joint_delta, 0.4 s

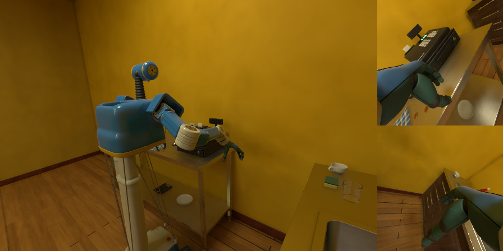R joints -45 68 24 127 36 -61 63, 341 -519 174, 0 0 -100, 79 -62 0, 96, tips 15 -12 123, 21 105 124, 4 106 125. L joints -27 41 -9 130 34 -44 -2, 369 241 79, 16 -7 -99, -89 41 -17, 40, tips 15 -19 125, 21 -74 125, 4 -74 126. Torso joints 827. Base. Camera -629 -1040 656, 72 66 -22, 66 -75 -6

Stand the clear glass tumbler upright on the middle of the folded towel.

R500500500501499499501500t500500500i500500500m500500500 L500501500500501501500501t500501500i500499500m500500500 B500374500
